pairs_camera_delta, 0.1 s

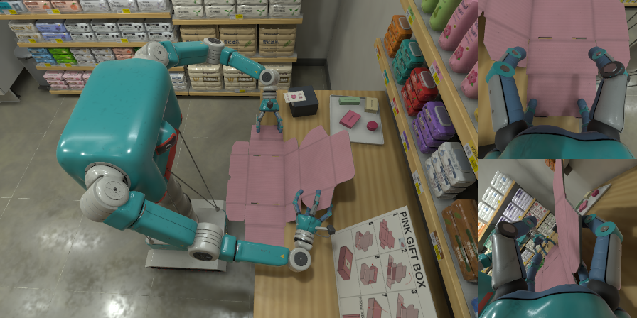R 256 130 979, 34 -85 40, -1 42 91, 80, tips 0 -47 123, 47 0 123, 0 47 123, -47 0 123. L 130 -129 1249, 1 98 22, -76 15 -64, 114, tips 0 64 123, 64 0 123, 0 -63 123, -62 0 122. Base. Camera 1891, -5 -54 -84

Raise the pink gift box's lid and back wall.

R: position x=-31 y=-9 z=-8 rotation rx=-1.8 ry=+7.2 rz=-10.5 grip=-1 thumb thumb_x=+0 thumb_y=+0 thumb_z=+0 index index_x=+0 index_y=+0 index_z=+0 middle middle_x=+0 middle_y=+0 middle_z=+0 ring ring_x=+0 ring_y=+0 ring_z=+0 | L: position x=+0 y=+10 z=+15 rotation rx=-0.1 ry=+0.1 rz=-0.1 grip=+1 index index_x=+0 index_y=+0 index_z=+0 middle middle_x=+0 middle_y=-1 middle_z=+0 ring ring_x=-2 ring_y=+0 ring_z=+1 | base forward=+0 left=+0 turn_left=+0.0
